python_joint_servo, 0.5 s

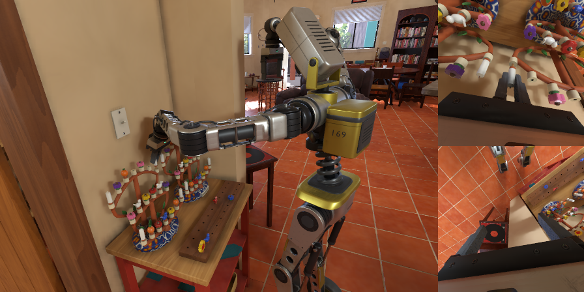R joints 151 27 -108 93 -36 101 -118, 327 -97 1329, 0 0 -100, 0 100 0, 110. L joints 85 66 -85 86 70 -73 47, 545 447 1030, 38 18 -91, -43 90 0, 14. Torso joints 476. Base. Camera -334 864 1456, 68 -62 -38, -69 -72 -6
right.servo_j([2.644, 0.469, -1.889, 1.623, -0.629, 1.757, -2.055])
right.gripper.move(0.110)
left.servo_j([1.479, 1.158, -1.482, 1.500, 1.216, -1.269, 0.828])
left.gripper.move(0.014)
torso.move(0.476)
base.move(0.000, 0.000, 0.000)

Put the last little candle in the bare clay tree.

left.servo_j([1.460, 1.159, -1.487, 1.499, 1.207, -1.247, 0.835])
left.gripper.move(0.011)
